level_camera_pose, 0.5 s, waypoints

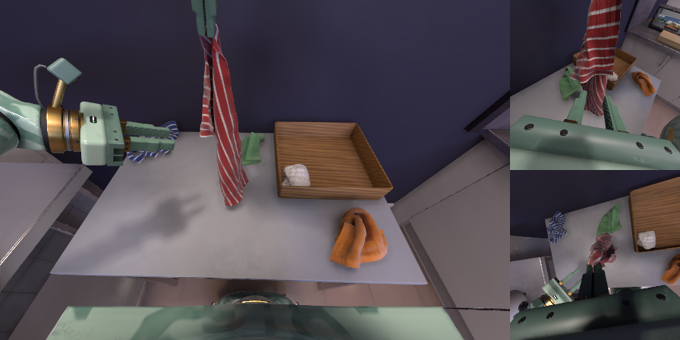R -71 65 323, -18 95 27, 98 17 4, 2. L -185 236 266, 72 53 46, 51 5 -86, 30. Base. Head 0 52. Camera 1338, 0 79 62, 100 0 0
R482516331482595527598517504002 L454559316572553546551505414030 B500500500 E500500

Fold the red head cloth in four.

R483516333483595527592525470000 L455559318569553549557502418030 E501500
